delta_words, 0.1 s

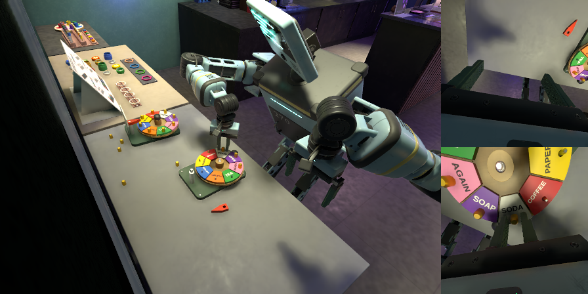R 42 676 781, 0 100 0, -99 0 16, 24. L 243 475 409, 0 100 0, -58 0 82, 110. Base. Camera 740, 3 65 76, 100 -5 0

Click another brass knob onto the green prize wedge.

R up 1 tipaway 0 open 5 L right 0 B500500500
